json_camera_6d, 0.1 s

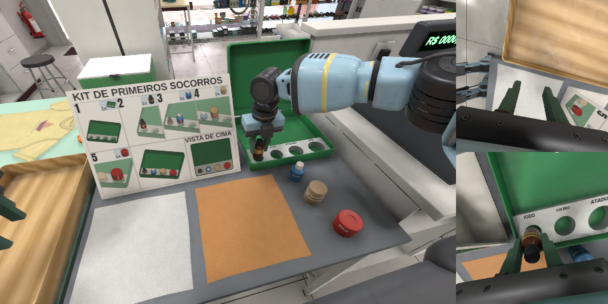R 97 -13 619, 0 71 71, 97 -17 17, 33. L -368 128 326, 0 71 71, -27 -68 68, 40. Base. Head -15 45. Camera 1301, 0 -71 -71
{"right": {"position": [0.097, -0.013, 0.619], "rotation": [-0.238, -0.685, 0.689, 0.971, -0.170, 0.166], "gripper": 0.033}, "left": {"position": [-0.368, 0.128, 0.326], "rotation": [-0.963, 0.191, -0.191, -0.270, -0.680, 0.681], "gripper": 0.040}, "base": [0.000, 0.000, 0.000], "head": [-0.263, 0.786]}

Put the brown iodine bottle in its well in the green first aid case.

{"right": {"position": [0.099, -0.010, 0.623], "rotation": [-0.238, -0.685, 0.688, 0.971, -0.171, 0.167], "gripper": 0.027}, "left": {"position": [-0.368, 0.128, 0.326], "rotation": [-0.963, 0.191, -0.191, -0.270, -0.680, 0.681], "gripper": 0.040}, "base": [0.000, 0.000, 0.000], "head": [-0.263, 0.786]}
